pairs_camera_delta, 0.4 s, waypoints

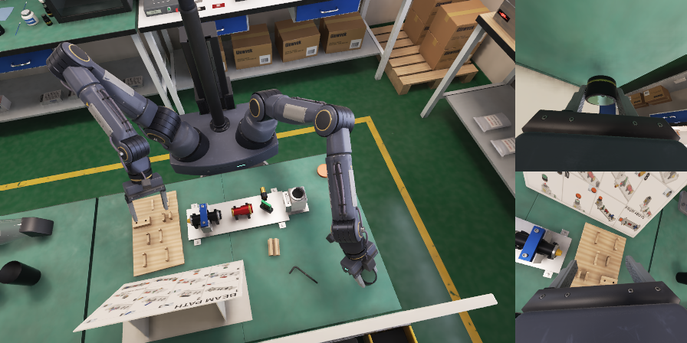R -353 132 958, 5 89 46, -80 31 -51, 90. L 348 332 922, 44 75 48, 72 -62 30, 53. Base. Camera 1049, -6 -49 -87

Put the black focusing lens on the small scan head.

R: position x=+0 y=+0 z=+0 | L: position x=-84 y=-117 z=+18 rotation rx=+0.2 ry=-6.1 rz=-9.1 grip=-10 | base forward=+0 left=+0 turn_left=+0.0
